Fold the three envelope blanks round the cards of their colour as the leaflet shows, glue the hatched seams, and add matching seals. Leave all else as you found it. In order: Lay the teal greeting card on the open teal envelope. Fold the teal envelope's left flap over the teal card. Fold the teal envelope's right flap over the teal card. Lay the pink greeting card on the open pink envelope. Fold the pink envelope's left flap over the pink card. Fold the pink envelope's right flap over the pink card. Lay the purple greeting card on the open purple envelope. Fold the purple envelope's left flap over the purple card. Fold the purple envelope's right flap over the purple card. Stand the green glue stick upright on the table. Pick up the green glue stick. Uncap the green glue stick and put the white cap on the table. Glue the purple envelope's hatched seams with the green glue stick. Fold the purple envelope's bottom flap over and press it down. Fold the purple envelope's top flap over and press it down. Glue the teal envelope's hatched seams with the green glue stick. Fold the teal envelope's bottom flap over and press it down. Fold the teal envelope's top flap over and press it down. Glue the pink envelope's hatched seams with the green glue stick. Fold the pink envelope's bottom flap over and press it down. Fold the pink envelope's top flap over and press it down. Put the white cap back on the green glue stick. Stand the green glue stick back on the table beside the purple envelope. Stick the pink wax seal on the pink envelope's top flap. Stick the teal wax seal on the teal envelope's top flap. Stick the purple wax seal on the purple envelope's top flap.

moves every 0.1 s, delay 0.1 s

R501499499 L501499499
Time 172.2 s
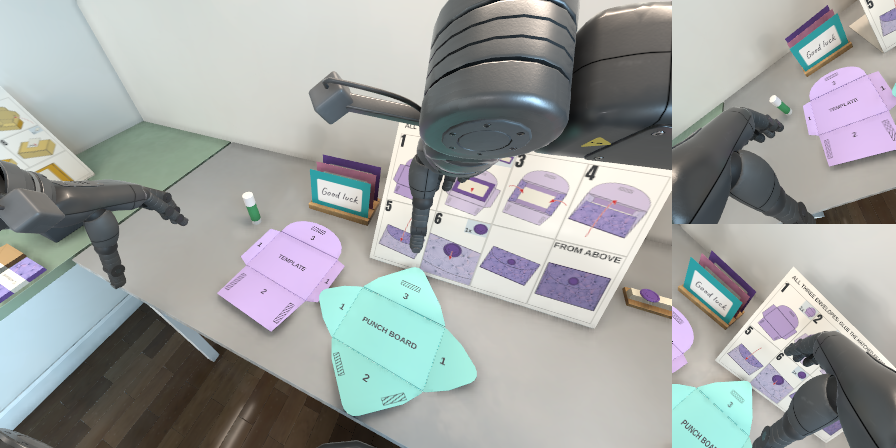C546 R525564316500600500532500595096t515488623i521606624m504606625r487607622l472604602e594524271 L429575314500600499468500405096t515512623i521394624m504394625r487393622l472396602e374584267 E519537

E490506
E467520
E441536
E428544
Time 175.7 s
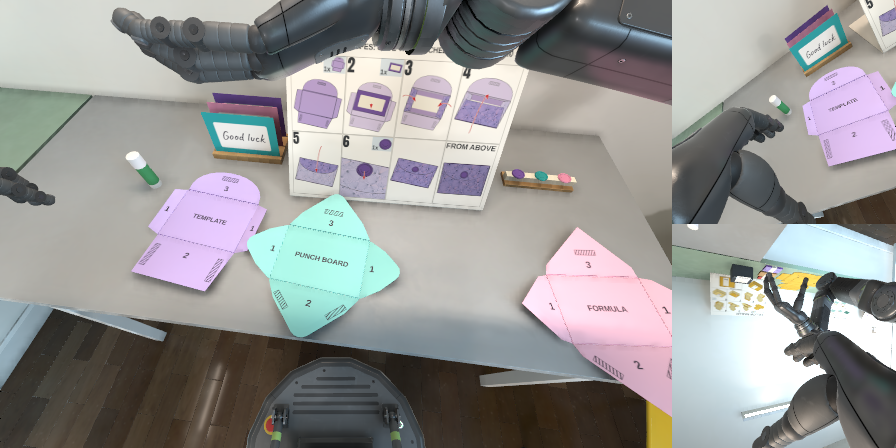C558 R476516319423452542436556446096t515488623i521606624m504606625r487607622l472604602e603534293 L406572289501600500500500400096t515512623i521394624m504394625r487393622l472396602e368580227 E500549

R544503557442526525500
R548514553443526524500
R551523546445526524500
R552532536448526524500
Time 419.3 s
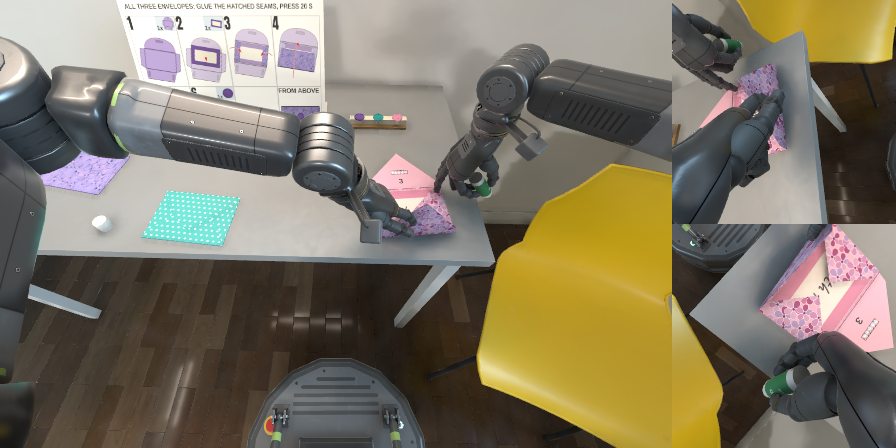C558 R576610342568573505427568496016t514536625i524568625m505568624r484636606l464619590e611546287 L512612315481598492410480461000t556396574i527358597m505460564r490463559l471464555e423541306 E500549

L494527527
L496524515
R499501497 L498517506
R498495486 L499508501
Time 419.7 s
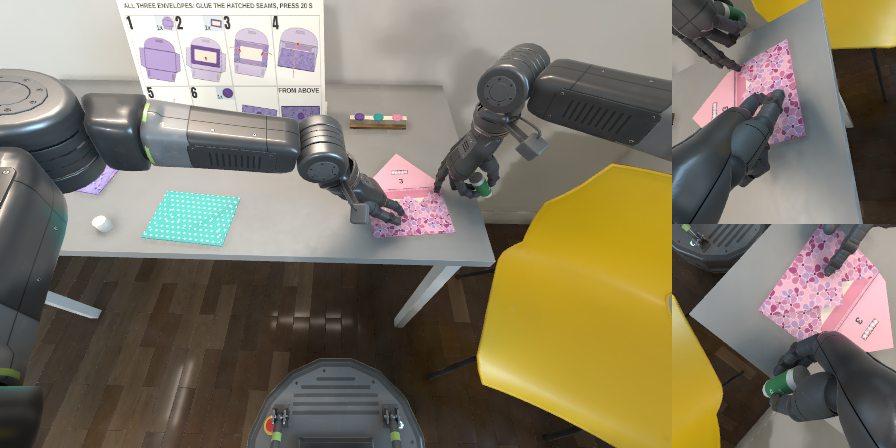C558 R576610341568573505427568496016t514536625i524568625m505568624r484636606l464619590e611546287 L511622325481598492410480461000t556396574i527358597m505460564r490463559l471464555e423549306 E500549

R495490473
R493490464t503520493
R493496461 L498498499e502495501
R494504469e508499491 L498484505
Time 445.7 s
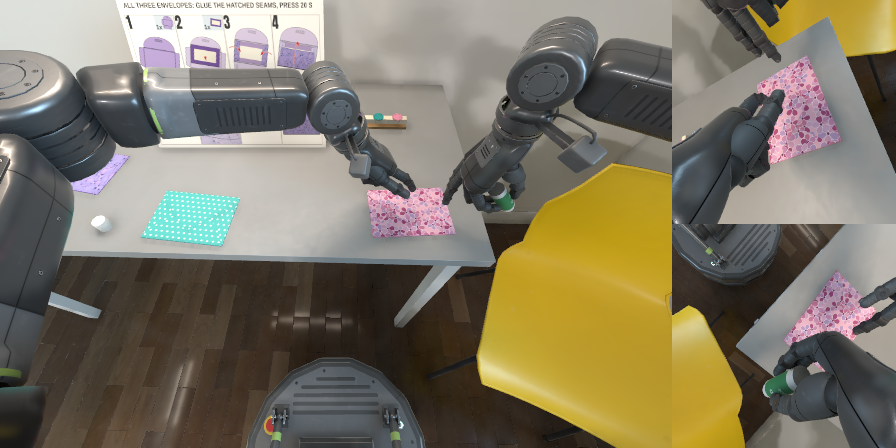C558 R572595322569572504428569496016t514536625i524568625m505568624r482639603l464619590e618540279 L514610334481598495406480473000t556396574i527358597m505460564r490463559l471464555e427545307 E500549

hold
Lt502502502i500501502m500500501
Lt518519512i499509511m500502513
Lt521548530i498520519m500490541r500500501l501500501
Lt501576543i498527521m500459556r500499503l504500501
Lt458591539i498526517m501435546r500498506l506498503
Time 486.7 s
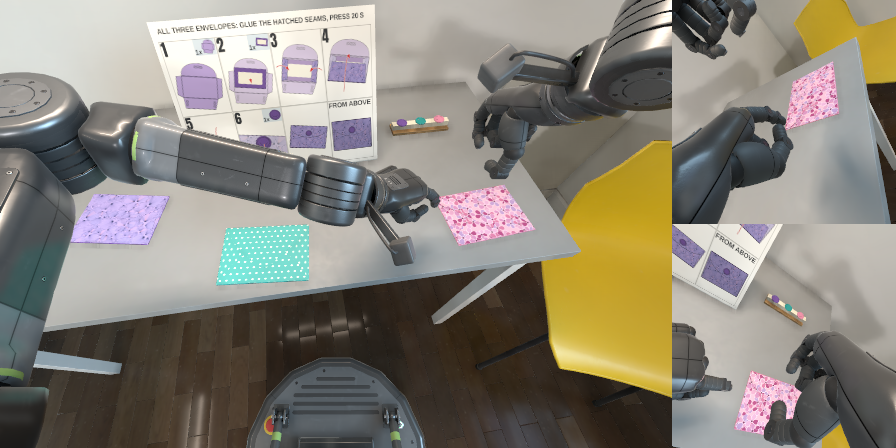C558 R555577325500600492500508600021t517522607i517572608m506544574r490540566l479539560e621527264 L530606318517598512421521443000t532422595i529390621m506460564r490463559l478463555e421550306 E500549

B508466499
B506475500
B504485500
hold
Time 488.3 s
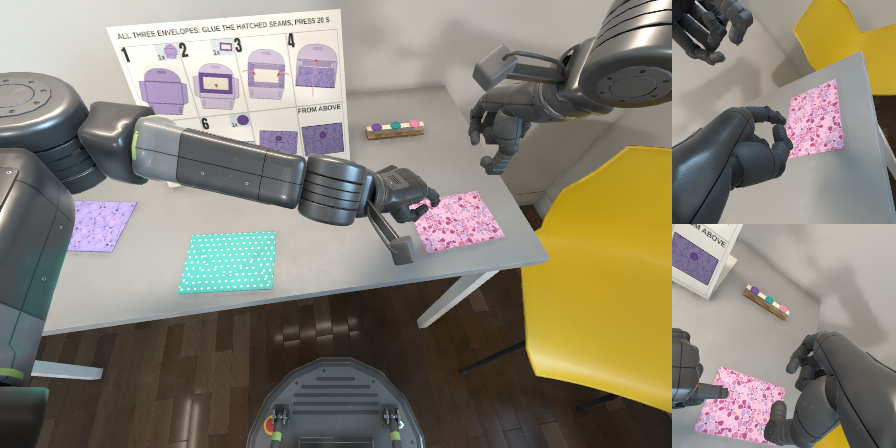C558 R555579331500600493498507600021t517522607i517572608m506544574r490540566l479539560e624528267 L530606319517598512421521443000t532422595i529390621m506460564r490463559l478463555e424550307 E500549

R497519546502495500500e487506522
R497518545503495500500e485504522
R497517544503495501500
R497518546503495501500
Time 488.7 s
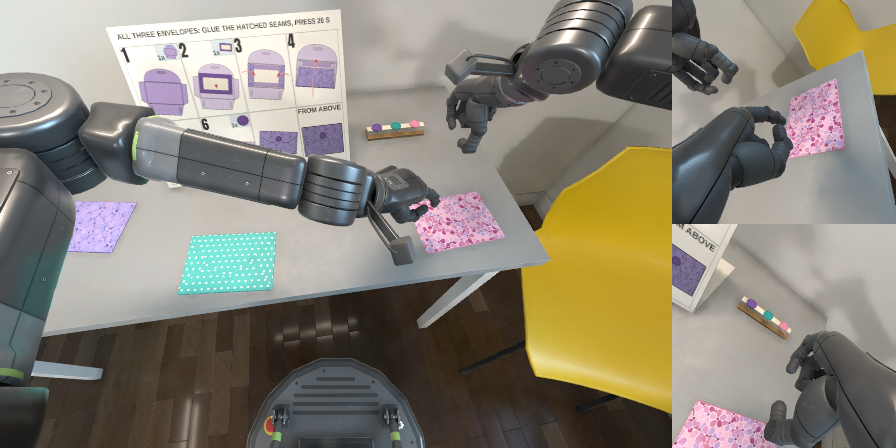C558 R554587351500600495490505599021t517522607i517572608m506544574r490540566l479539560e618530276 L530606318517598512421521443000t532422595i529390621m506460564r490463559l478463555e424550306 E500549

R497519546503495500500
R497519546503495500500
R497518546504495500500e476514525
R497518546504495500500e474514524
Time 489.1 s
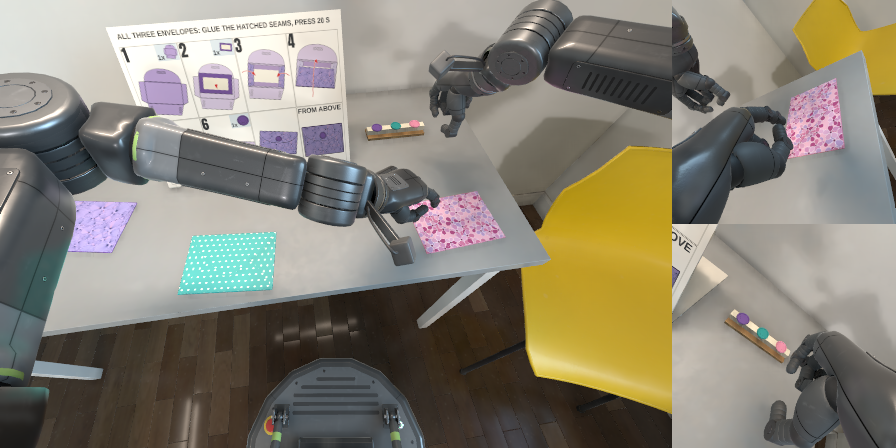C558 R553596371500600498483502598021t517522607i517572608m506544574r490540566l479539560e609536287 L530606318517598512421521443000t532422595i529390621m506460564r490463559l478463555e424550306 E500549

R497518545503495501500e471517524
R497518545503495501500
R497519545504496500500
R497528535503497500500
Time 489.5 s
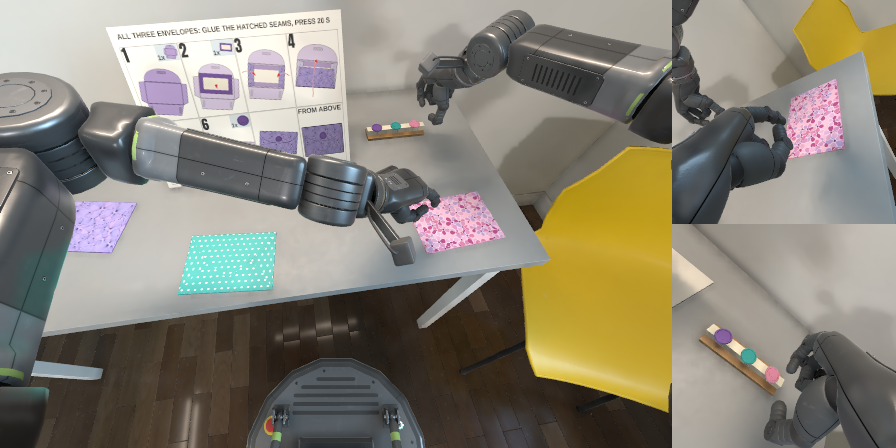C558 R552604391499600501475499597021t517522607i517572608m506544574r490540566l479539560e597543297 L530606318517598512421521443000t532422595i529390621m506460564r490463559l478463555e424550306 E500549

R497533523502498500500
R499522511502499500500
R499507503
hold
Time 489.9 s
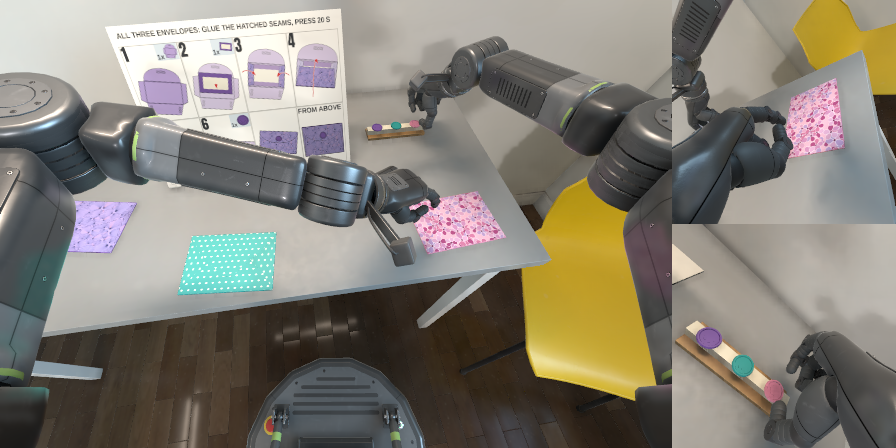C558 R552615400499600503473497596021t517522607i517572608m506544574r490540566l479539560e586554302 L530606318517598512421521443000t532422595i529390621m506460564r490463559l478463555e425550306 E500549

R499499498
R500500499
R499507500
R498512500500499500500
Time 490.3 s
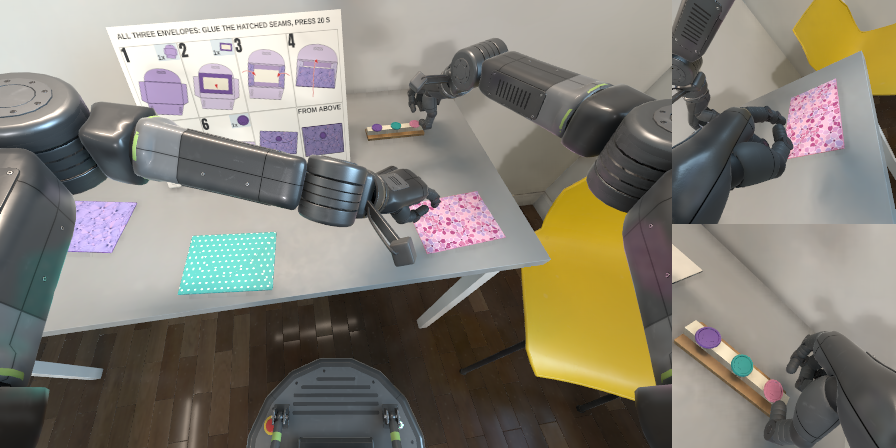C558 R552616400499600504473496596021t517522607i517572608m506544574r490540566l479539560e586554302 L530606318517598512421521443000t532422595i529390621m506460564r490463559l478463555e425550306 E500549

R498512499
R499508499
hold
hold
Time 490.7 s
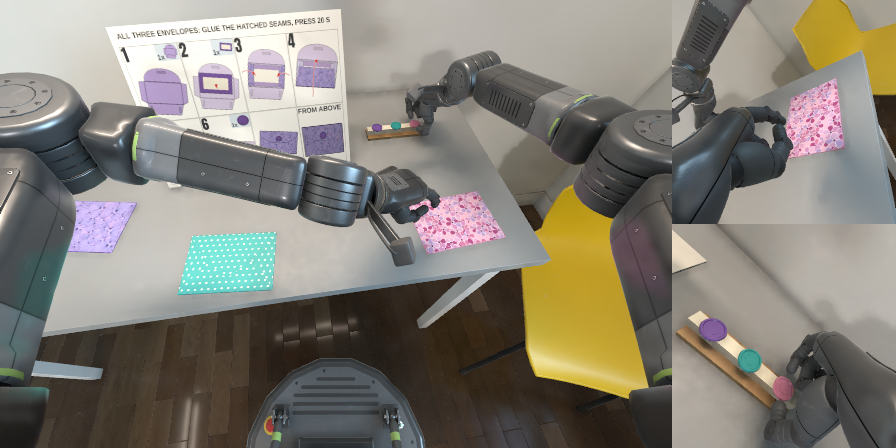C558 R551621400499600503472497596021t517522607i517572608m506544574r490540566l479539560e585557303 L530606318517598512421521443000t532422595i529390621m506460564r490463559l478463555e425550306 E500549

R500498498
hold
Rt500503500i500497500
Rt500505500i500495500
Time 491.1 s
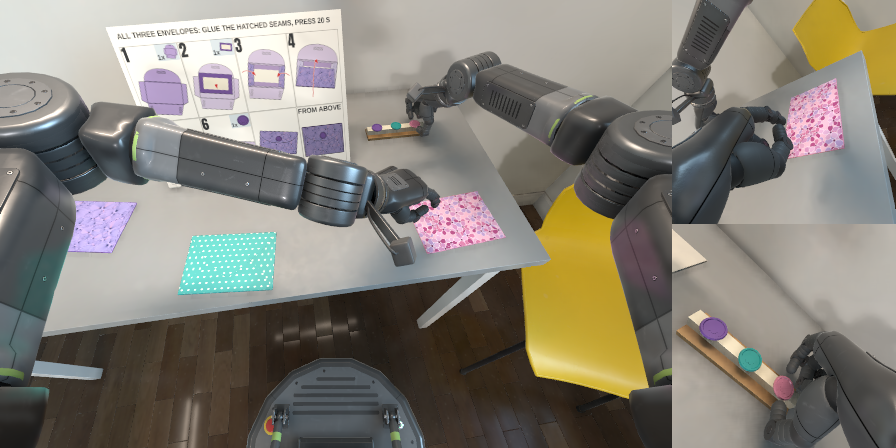C558 R552621400499600503472496596021t517522607i517572608m506544574r490540566l479539560e585557303 L530606318517598512421521443000t532422595i529390621m506460564r490463559l478463555e425550306 E500549

hold
Ri500495500
Rt500499500i501495500
R499499499t500497499i501495500
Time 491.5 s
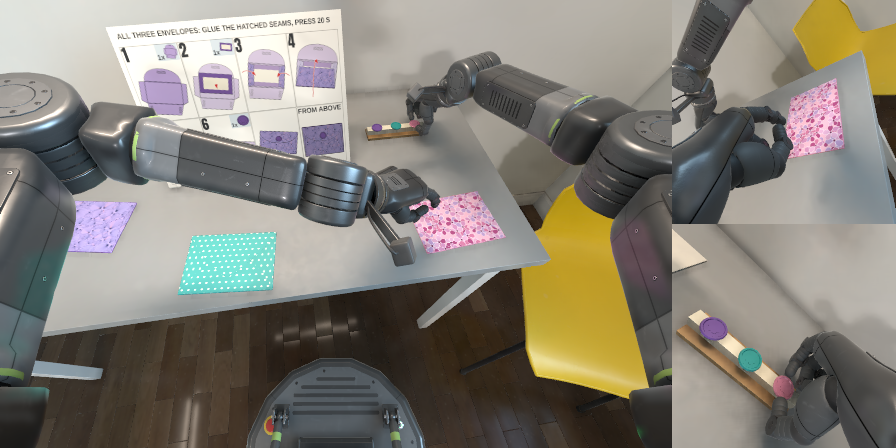C558 R552621400499600503472496596014t517526607i517566608m506544574r490540566l479539560e585557303 L530606318517598512421521443000t532422595i529390621m506460564r490463559l478463555e425550306 E500549

Ri500498500
Rt500501499i500499499m500500499r500500499l500500499
Rt500502500m500500498r500501498l500501498
Rm500500497
Rt500501500r500501498l501501498
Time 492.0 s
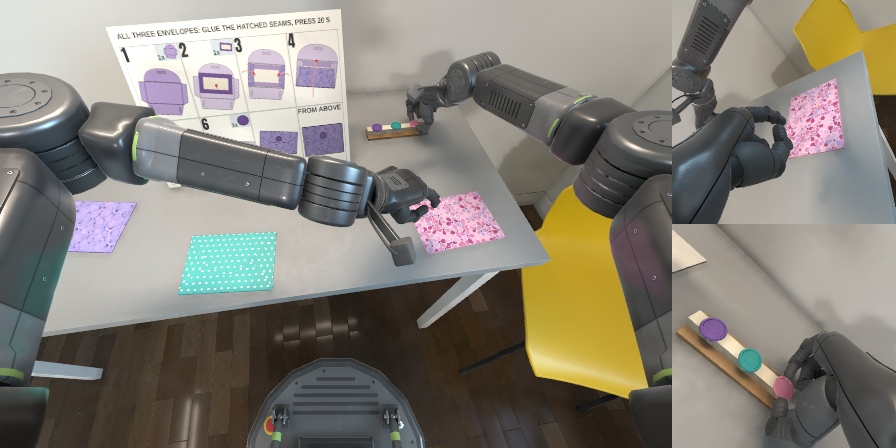C558 R552621400499600503472496596014t517525606i518564607m506544573r490540565l478539558e585557303 L530606318517598512421521443000t532422595i529390621m506460564r490463559l478463555e425550306 E500549

Rt500501500m500500498r500500498
Ri500498500
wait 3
R499492499
R499485497e503489500
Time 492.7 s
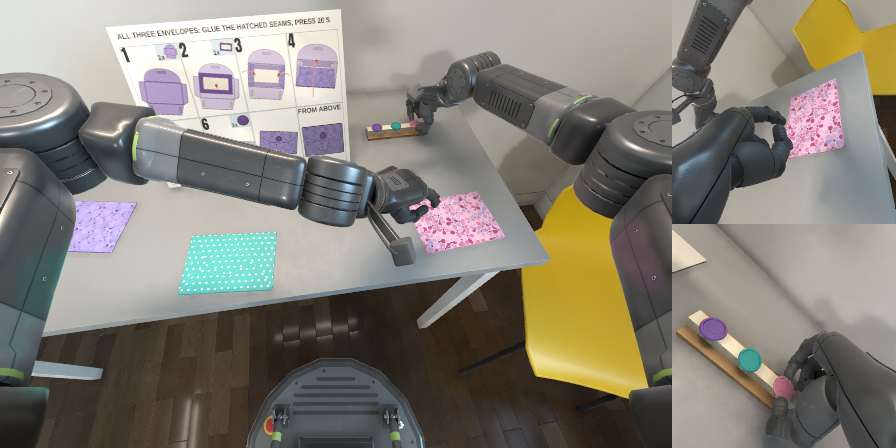C558 R552621400499600503472497596013t517526606i518564608m506544570r490541563l479540557e585557303 L530606318517598512421521443000t532422595i529390621m506460564r490463559l478463555e425550306 E500549

R501479488500499500500t500501500
R504479475500498500500
R506487461500496500500
R507499449499494500500t500501499i500498499
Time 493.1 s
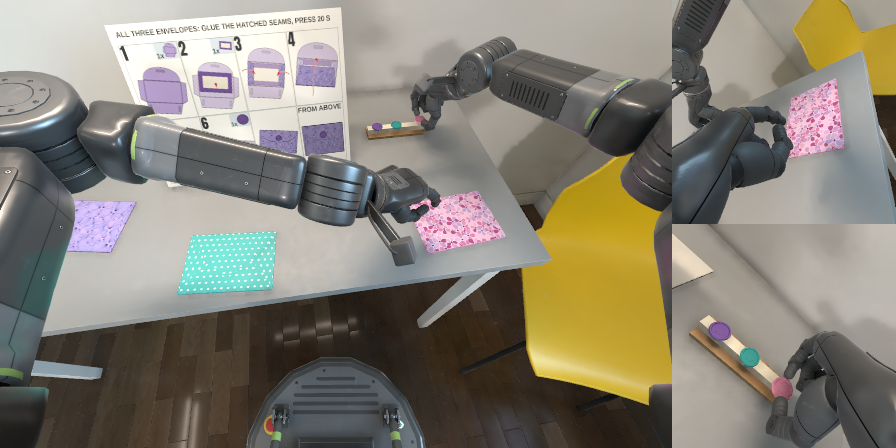C558 R553613393499600504470496595013t517527607i518564608m506544570r490541563l479540557e592551300 L530605318517598512421521443000t532422595i529390621m506460564r490463559l478463555e425549306 E500549

R508505444499494500500e542492471
R508505443499494500500e539493468
R507505443499493500500e535497468
R507505444499493500500e531500468
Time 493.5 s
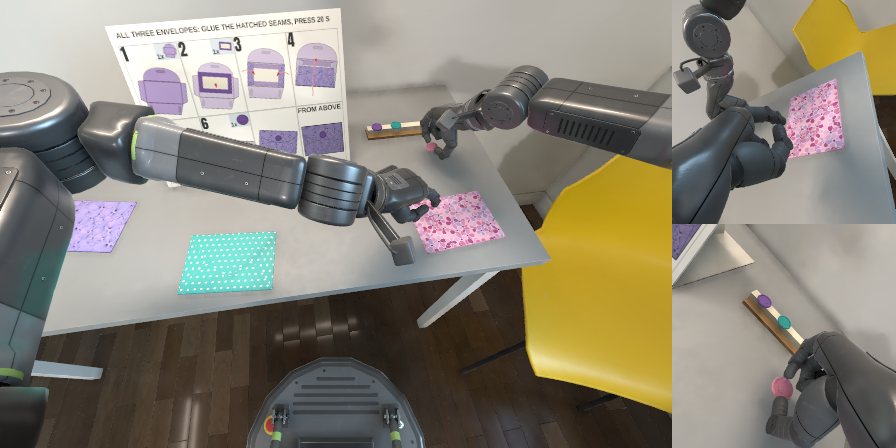C558 R556615370499600503461497592013t517527606i518564608m506544570r490541563l479540557e610547287 L530606318517598512421521443000t532422595i529390621m506460564r490463559l478463555e424550306 E500549

R508507442499494499500e530502465
R508505443499494500500e527503464 L502501501
R508505444498493500500e525504462 L516514507
R507505448498494500500e521505464 L528525512
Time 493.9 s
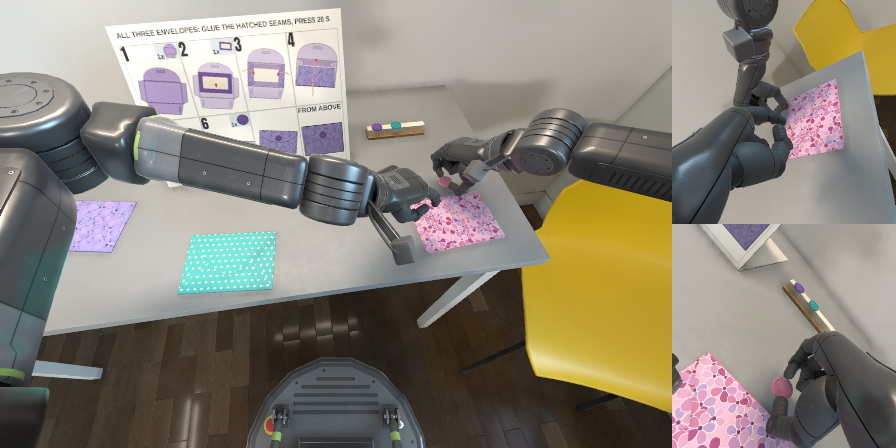C558 R560618346499600503453497588013t517527606i518564608m506544570r490541563l479540557e624547272 L531607319517598512421521443000t532422595i529390621m506460564r490463559l478463555e425550306 E500549

R504503468499496500500e511502479 L521519508
R501501487 L507508503
hold
hold
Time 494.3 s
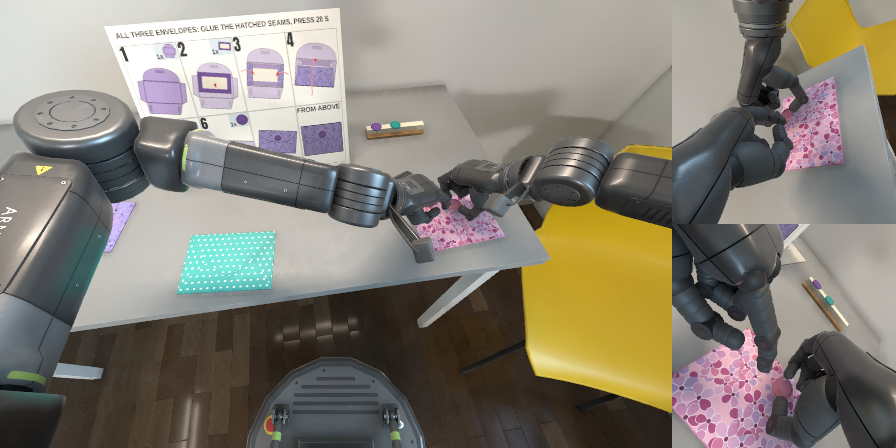C558 R561619334499600502449498586013t517527606i518564608m506544570r490541563l479540557e629548262 L538614322517598512421521443000t532422595i529390621m506460564r490463559l478463555e432555308 E500549

L500498498
hold
hold
L501498499
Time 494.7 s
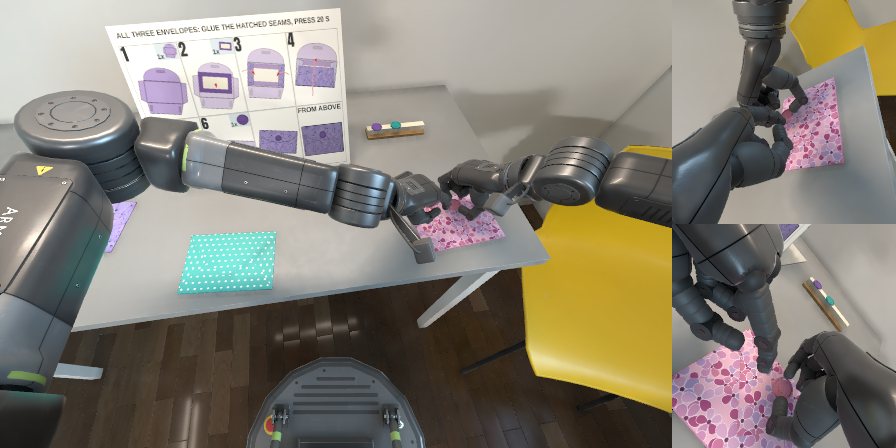C558 R561619335499600501449498586013t517527606i518564608m506544570r490541563l479540557e629548262 L539613322517598512421521443000t532422595i529390621m506460564r490463559l478463555e433555308 E500549

hold
hold
hold
R499508499 L505506503
R499515499 L511513508
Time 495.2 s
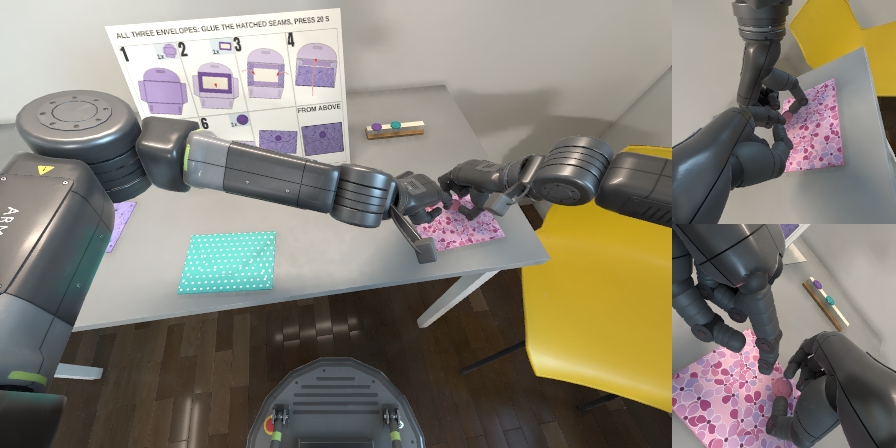C558 R561619335499600501449498586013t517527606i518564608m506544570r490541563l479540557e629548262 L539613322517598512421521443000t532422595i529390621m506460564r490463559l478463555e433555308 E500549

R499514499500501499500 L514516511
R499508499 L513515510501501500500
R499503499 L508513506
R499500499 L503511502
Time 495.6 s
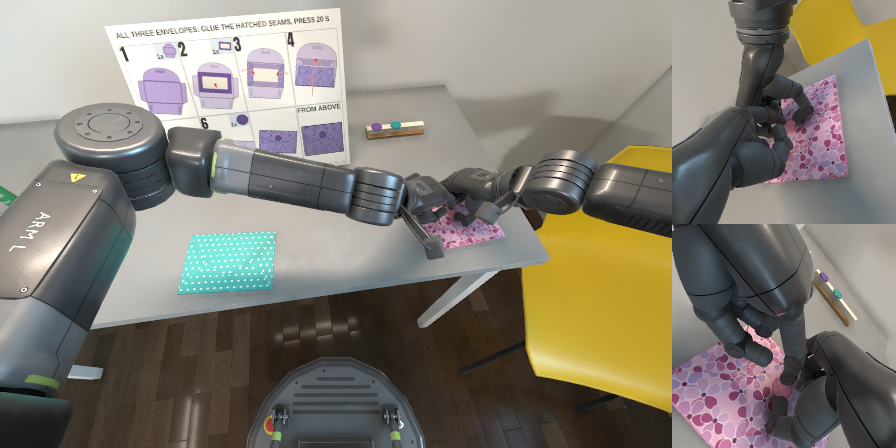C558 R561624334500600501450499586013t517527606i518564608m506544570r490541563l479540557e629550263 L545620326517598512420521443000t532422595i529390621m506460564r490463559l478463555e439559308 E500549

L501509501
L501509501
hold
hold
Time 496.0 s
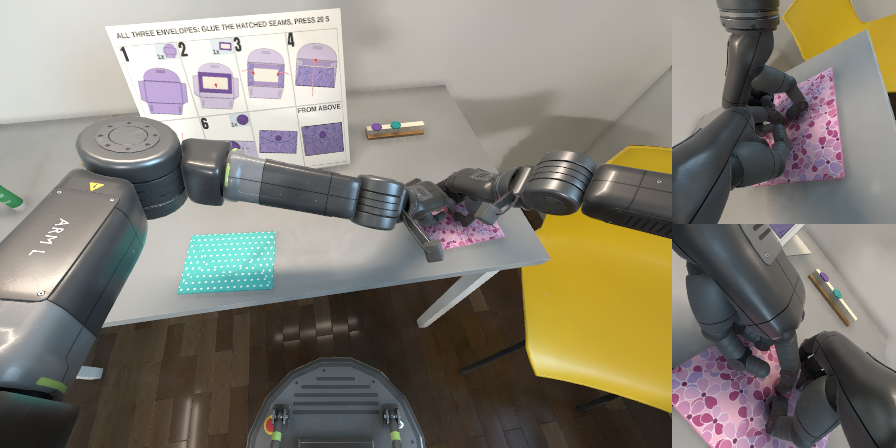C558 R561625335500600501450499586013t517527606i518564608m506544570r490541563l479540557e629550263 L546624328517598512420521444000t532422595i529390621m506460564r490463559l478463555e441563308 E500549

L499502499
Li499501501
hold
Ri500499500
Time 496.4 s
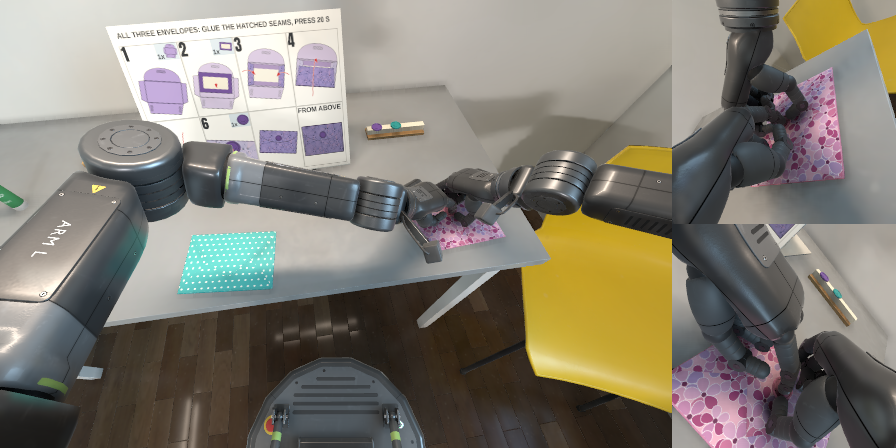C558 R562625335500600501450499586013t517527606i518564607m506544570r490541563l479540557e629550264 L546624328518598513420522444000t532422595i529389621m506460564r490463559l478463555e441564308 E500549

Rt500499500i500501500
Rt500498500
Rt500497500i500503500
Rt500497500
Rt499494500i499508500m500500501r500500501
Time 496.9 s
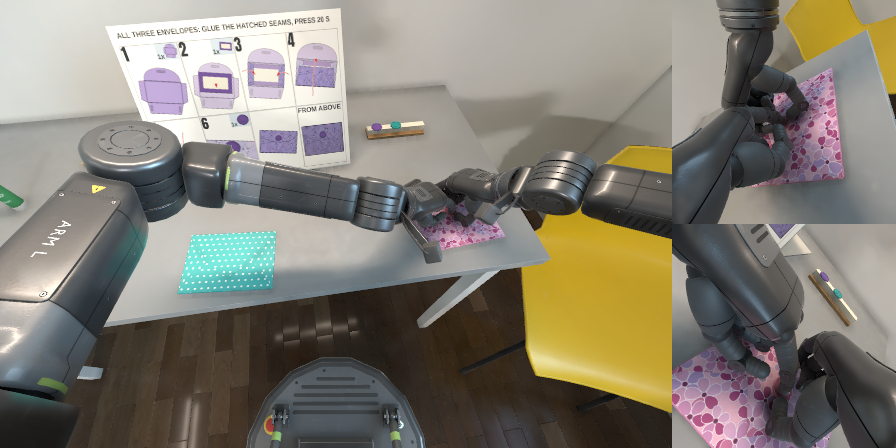C558 R561625335500600501450499586014t517525606i518565607m506544570r490541563l479540557e629550264 L546624328518597513420522444000t532422595i529390621m506460564r490463559l478463555e441564308 E500549

Rt499494501i498508501m500500502r500500502l500500501
Rt499495501i498508501m500500503l500500502
Rt500496501i499505501r500500502
Rt500499500i500501500m500500502l500499502 Li499501500
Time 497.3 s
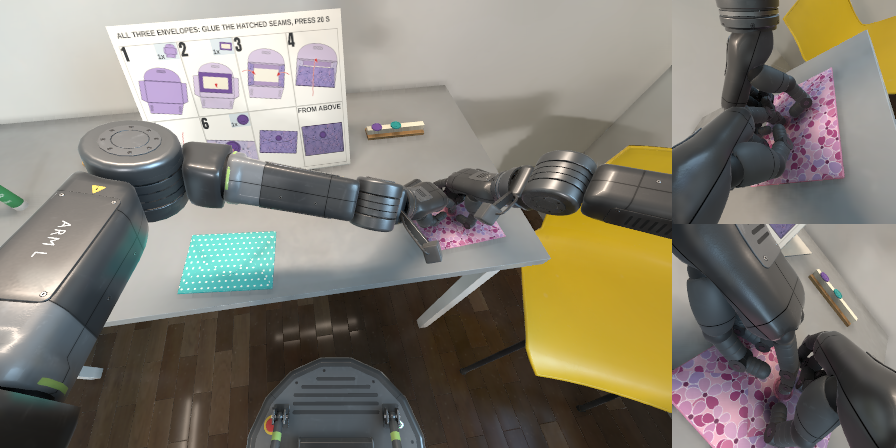C558 R561625335500600501450499586024t516519606i517572607m506544572r490541564l479540558e629550264 L546625328518597513420522444000t532422595i529389621m506460564r490463559l478463555e441564308 E500549

Rt500501500i500497500m500500499l500499500
R500498499t500502500r500500498l500500499 Li499502500
R500487500m500500498l500500498
R502476505501501500500m500500498
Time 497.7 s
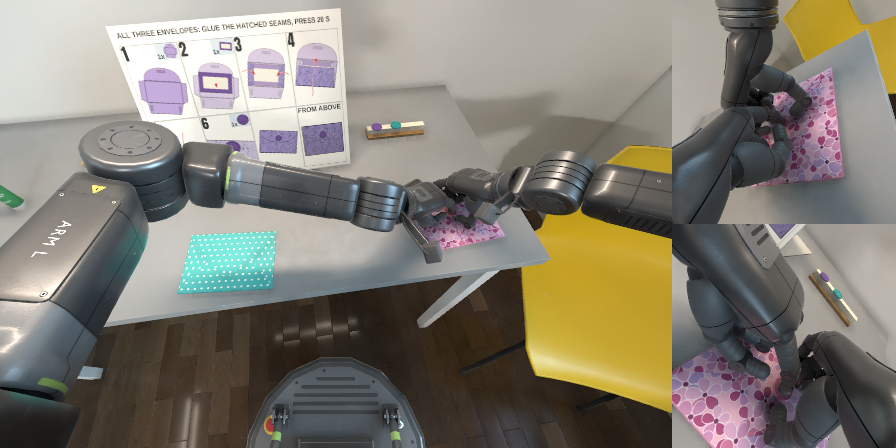C558 R561624335500600501450499586024t516519606i517572607m506544573r490541565l479539559e629550263 L546625328518598513420522444000t532422595i529389621m506460564r490463559l478463555e441564308 E500549

R511473519501505500500t501501500i500501500m500500502r500500502l500500501 Li500503501
R521478534500510500500
R527482543500512500500 Li500504502
R528485545501512500500l500500501e490492517
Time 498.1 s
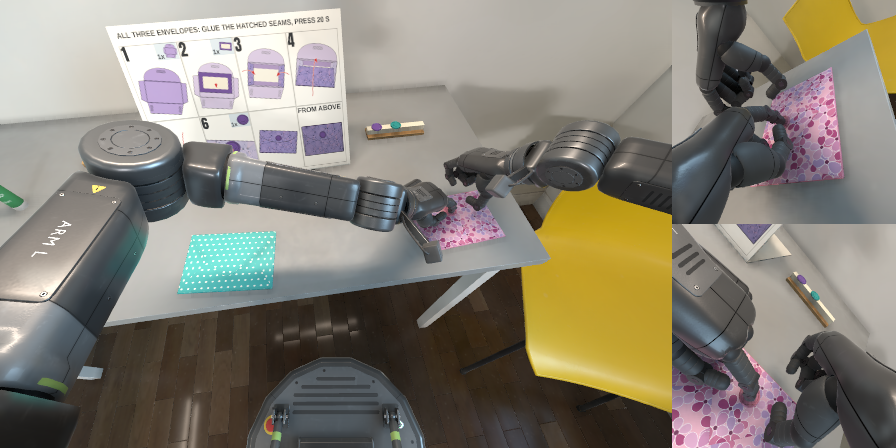C558 R566615343500600502456498590022t517521606i517572607m506543573r491540565l478539558e628547264 L546625328518598513420522444000t532422595i529390621m506460564r490463559l478463555e441564308 E500549

R529485545501512500500 Li499504502
R528485545501513500500 L498499498i499503501
R529486546501513500500 L492491495e496489502
R528485545501513500500 L485480492499499501500
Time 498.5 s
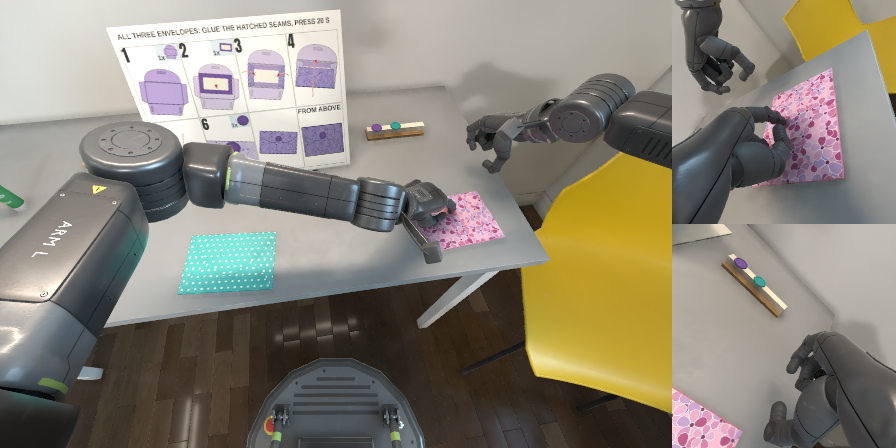C558 R579610363499600502473498596022t517521606i517572607m506544574r490541566l478539559e624545271 L546625328518598513420522444000t532422595i529390621m506460564r490463559l478463555e441564308 E500549

R528484545501512499500 L475475495499498501500i500500501
R526485541502512499500e478496526 L466476500499497501500i500498500
R516491525e485498517 L458482509499496501500
R505495508501503499500 L454487514499496501500i500499499
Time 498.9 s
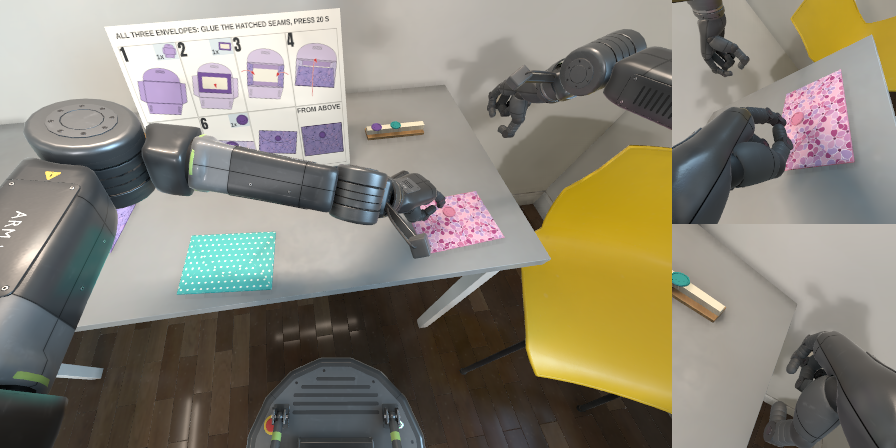C558 R591604382500600503491497600022t517521606i517572607m506544574r490541566l478539559e616544281 L536616326516598512422520441000t532422595i528392622m506460564r490463559l478463555e431556307 E500549

L452489513499495501500e461484490
L450488510499494502500
L449488505498494502500
L449489500498494501500
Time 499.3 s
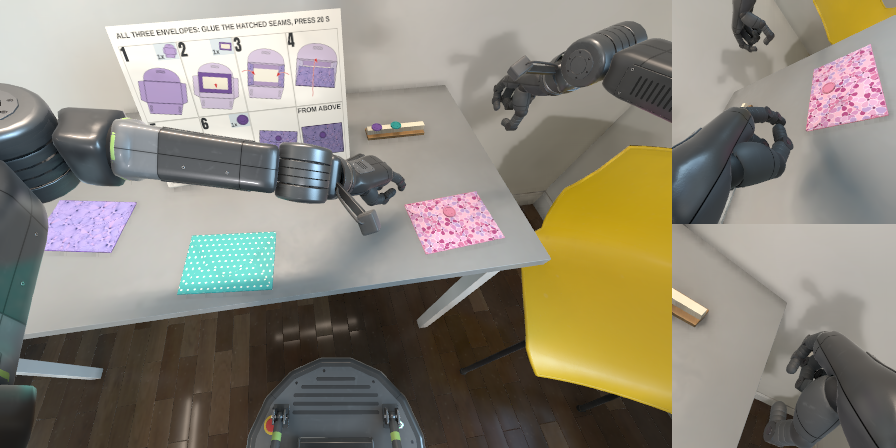C558 R593603384500600503494497600022t517521606i517572607m506544574r490541566l478539559e615544283 L516611332514598512426519435000t532422595i528391621m506460564r490463559l478463555e414550303 E500549

L449489498499494501500e460488477
L449488498499494502500e463485475
L450488498498494502500e464487472
L450489498498494501500e465490469
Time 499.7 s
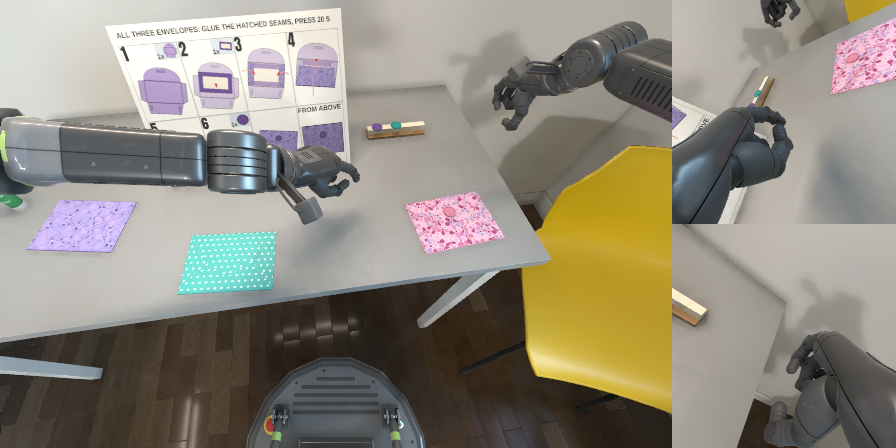C558 R593603384500600503494497600022t517521606i517572607m506544574r490541566l478539559e615544283 L494606332511599512432516429000t532422595i528391621m506460564r490463559l478463555e396545293 E500549

L449489498498494501500
L448488498498494502500
L449488499499494502500
L450489498499495502500
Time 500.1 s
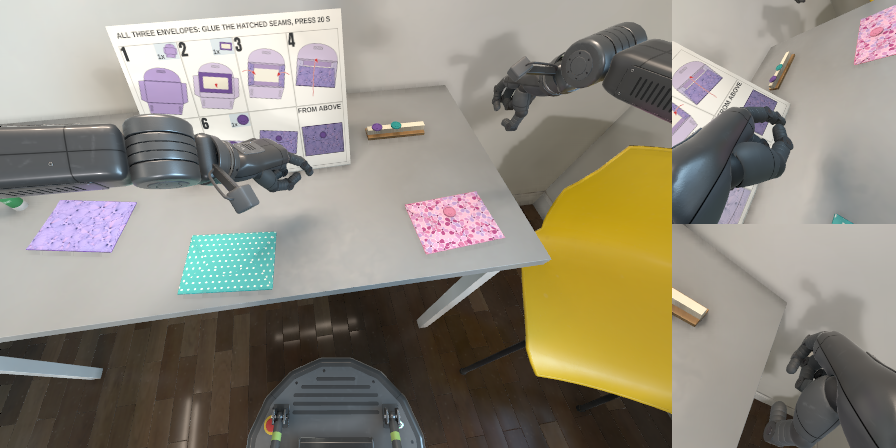C558 R593603384500600503494497600022t517521606i517572607m506544574r490541566l478539559e615544283 L472601331509599510439513422000t532422595i528391621m506460564r490463559l478463555e381541278 E500549

L449488498498494501500
L450488498498494501500e479500461
L450488499499494502500e483501463
L453489499499494502500e487503468
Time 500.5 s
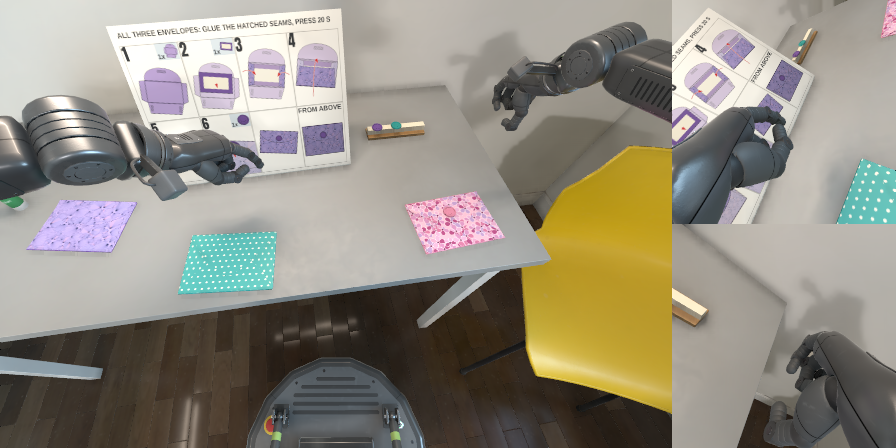C558 R593603384500600503494497600022t517521606i517572607m506544574r490541566l478539559e615544283 L450597331506599509445511417000t532422595i528391621m506460564r490463559l478463555e370542261 E500549

L471493498
hold
L499499500
hold
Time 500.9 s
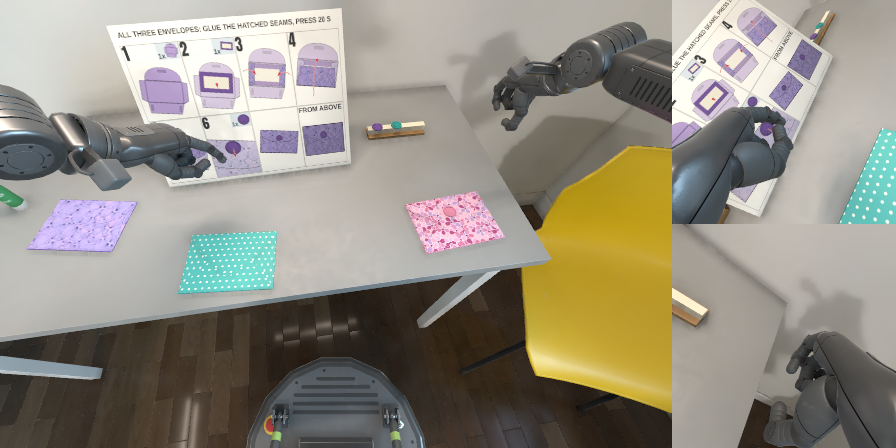C558 R593603384501600503494497600022t517521606i517572607m506544574r490541566l478539559e615544283 L437594330505600508450510414000t532422595i528391621m506460564r490463559l478463555e366543251 E500549

hold
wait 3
L500500500
hold
hold
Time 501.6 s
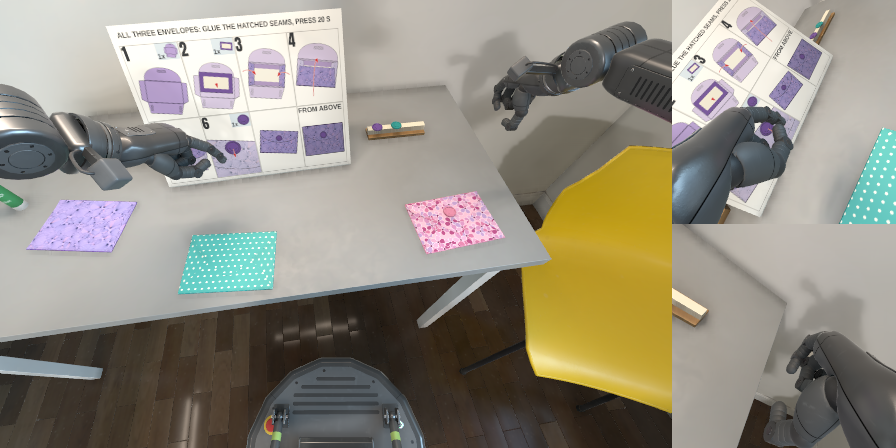C558 R593603384501600503494497600022t517521606i517572607m506544574r490541566l478539559e615544283 L437594331504600508450509414000t532422595i528391621m506460564r490463559l478463555e366543251 E500549

hold
B500502505
B500509519
B499517536
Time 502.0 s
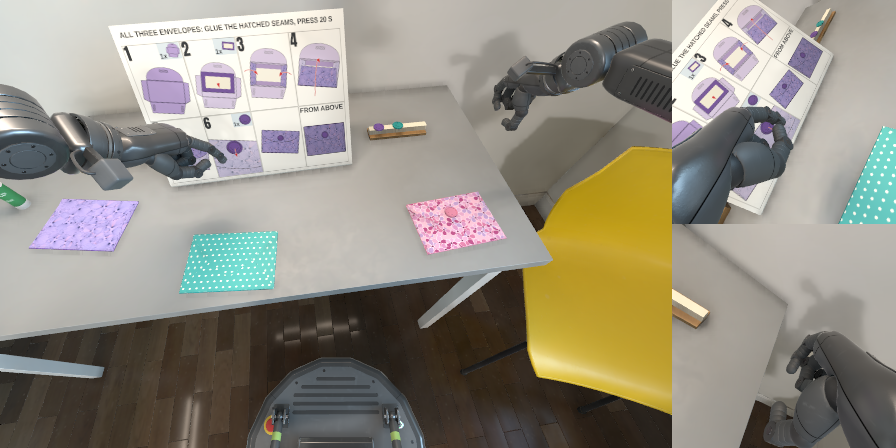C558 R593603384500600503494497600022t517521606i517572607m506544574r490541566l478539559e615544282 L437594331504600508450509414000t532422595i528391621m506460564r490463559l478463555e366543252 E500549

B498524551
B497526556
B498525553
B498520542
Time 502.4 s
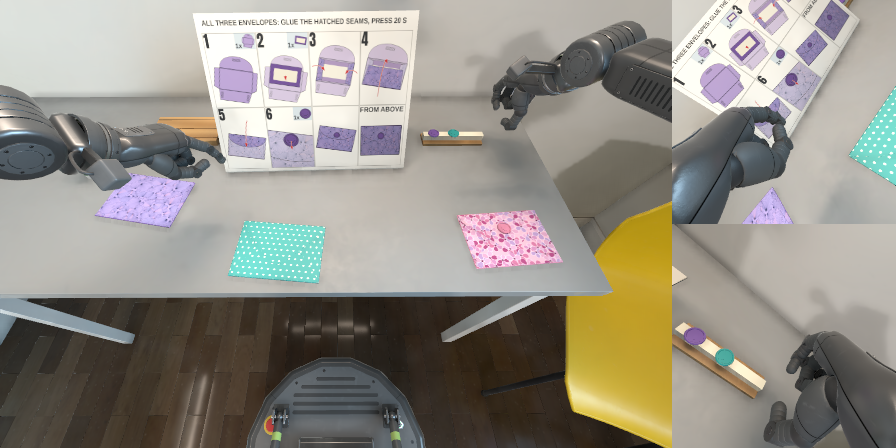C558 R593603384501600503494497600022t517521606i517572607m506544574r490541566l478539559e618543281 L437594330505600508450509414000t532422595i528391621m506460564r490463559l478463555e369543253 E500549

B499511525
hold
hold
hold
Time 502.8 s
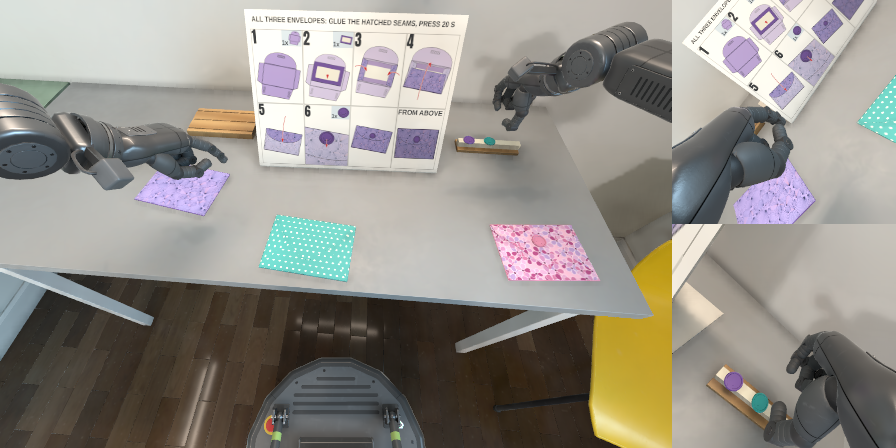C558 R594603384501600503494497600022t517521606i517572607m506544574r490541566l478539559e616544283 L438594331505600508450509414000t532422595i528391621m506460564r490463559l478463555e367543251 E500549

L498499499
hold
hold
hold
